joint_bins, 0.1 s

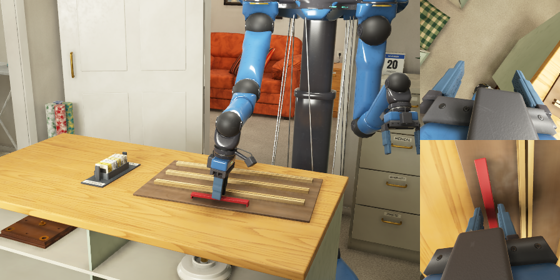R joints -5 49 42 -7 -92 96, 694 -187 38, -1 -12 -99, -100 2 0, 30. L joints 21 -5 142 0 -109 0, 411 344 147, 45 17 -88, 36 -93 0, 94. Torso joints 698. Base. Camera 1998 205 629, -91 -29 -30, -31 95 1

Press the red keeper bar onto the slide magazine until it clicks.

128 129 125 128 130 128 82 128 128 128 128 128 128 255 128 128 128 128
